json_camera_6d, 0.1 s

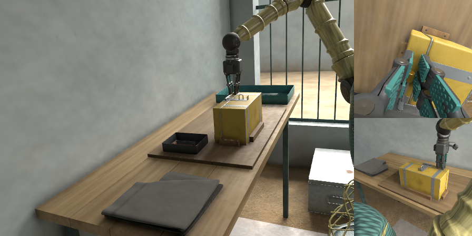R 278 -135 1532, 10 95 29, 89 5 -46, 12. Base. Camera 529, -10 -95 -28
{"arm": {"position": [0.278, -0.135, 1.532], "rotation": [0.453, -0.301, 0.839, 0.886, 0.046, -0.462], "gripper": 0.012}, "base": [0.000, 0.000, 0.000]}

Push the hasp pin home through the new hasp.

{"arm": {"position": [0.273, -0.134, 1.524], "rotation": [0.451, -0.321, 0.833, 0.886, 0.046, -0.462], "gripper": 0.000}, "base": [0.000, 0.000, 0.000]}
